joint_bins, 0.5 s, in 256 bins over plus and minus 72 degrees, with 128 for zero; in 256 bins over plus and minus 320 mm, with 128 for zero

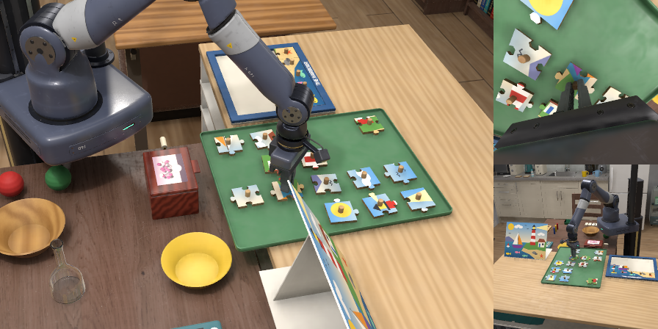R joints -35 63 73 0 44 -166, 488 301 27, 0 0 -100, 36 -93 0, 11. Torso joints 584. Base. Camera 1191 -486 1011, -55 51 -66, 66 75 3

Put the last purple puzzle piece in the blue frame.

126 120 130 128 133 130 1 128 128 128 128
